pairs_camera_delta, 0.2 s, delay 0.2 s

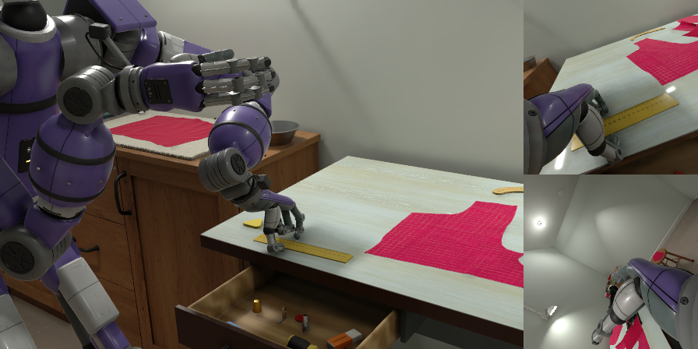R -25 -153 807, 88 -31 35, 44 31 -84, 96, tips 15 -12 123, 21 106 124, 4 106 125, -13 107 122. L 57 143 1191, 30 94 14, -57 29 -77, 29, tips 16 -15 108, 17 -76 108, 6 -43 71, -10 -41 63. Camera 524, -5 -94 -33

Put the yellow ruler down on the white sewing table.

R: position x=+0 y=+0 z=+0 | L: position x=+0 y=-6 z=-2 grip=+1 thumb thumb_x=+0 thumb_y=-1 thumb_z=-1 index index_x=+0 index_y=-2 index_z=+0 middle middle_x=+0 middle_y=+0 middle_z=+3 ring ring_x=+0 ring_y=+1 ring_z=+3
